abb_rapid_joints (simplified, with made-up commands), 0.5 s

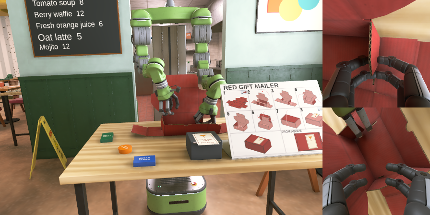R joints -9 -18 85 30 67 -130 91, 456 -54 107, -18 32 -93, 82 -47 -31, 40, tips 18 -28 131, 18 28 131, -18 28 131, -18 -28 131. L joints -5 -3 45 52 66 -137 -29, 452 107 14, -26 -21 -94, -5 98 -20, 0, tips 19 8 129, 18 -7 131, -18 -5 129, -18 5 129. Torso joints 729. Base. Camera 1500 -174 368, -97 6 -22, 7 100 -4
T_ROB_R: MoveAbsJ [-8.7,-18.5,85.1,30.0,67.4,-130.0,90.8], v10, fine, tool0;
T_ROB_R: g_MoveTo 39.5;
T_ROB_R: Set_thumb [18.5,-28.0,130.8];
T_ROB_R: Set_index [18.4,27.5,130.7];
T_ROB_R: Set_middle [-18.4,27.9,130.6];
T_ROB_R: Set_ring [-18.4,-28.3,130.6];
T_ROB_L: MoveAbsJ [-5.1,-3.2,45.3,52.0,66.0,-137.4,-28.9], v10, fine, tool0;
T_ROB_L: g_MoveTo 0.0;
T_ROB_L: Set_thumb [19.1,7.6,129.2];
T_ROB_L: Set_index [18.4,-6.5,130.8];
T_ROB_L: Set_middle [-18.4,-5.1,129.1];
T_ROB_L: Set_ring [-18.4,5.1,128.8];
Set_torso [728.8];
Set_base [0.0,0.0,0.0];

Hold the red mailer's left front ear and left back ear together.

T_ROB_R: MoveAbsJ [-5.5,-24.2,87.1,38.5,65.6,-134.3,128.1], v100, fine, tool0;
T_ROB_R: g_MoveTo 39.4;
T_ROB_R: Set_thumb [18.5,-27.5,130.8];
T_ROB_R: Set_index [18.4,27.2,130.6];
T_ROB_R: Set_middle [-18.4,28.2,131.0];
T_ROB_R: Set_ring [-18.4,-28.3,130.7];
T_ROB_L: MoveAbsJ [-5.1,-4.3,46.9,51.4,65.8,-137.0,-29.2], v20, fine, tool0;
T_ROB_L: Set_thumb [18.6,-5.3,120.9];
T_ROB_L: Set_index [19.4,16.4,112.8];
T_ROB_L: Set_middle [-18.4,14.1,115.1];
T_ROB_L: Set_ring [-18.4,-13.6,115.3];
Set_torso [724.7];
Set_base [0.1,0.0,0.0];
